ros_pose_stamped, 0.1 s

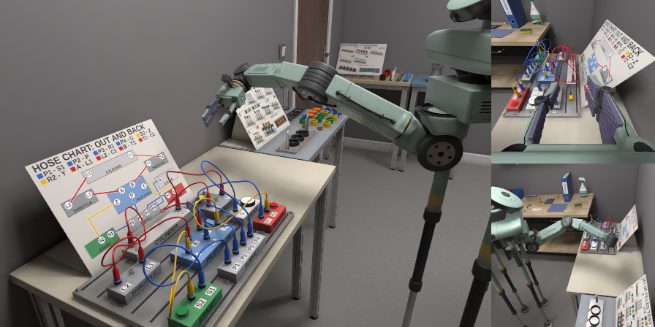R 840 -202 259, 43 80 -43, 88 -47 0, 48. Base. Camera 743 890 579, 0 -92 -40, -100 1 -3
pose: {position: {x: 0.8404, y: -0.2017, z: 0.2594}, orientation: {x: -0.725, y: -0.435, z: -0.459, w: 0.275}}
gripper: {position: 0.0480}
base: {forward: 0.0000, left: 0.0000, turn_left: 0.000}

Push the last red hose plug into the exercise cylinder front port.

finished: true
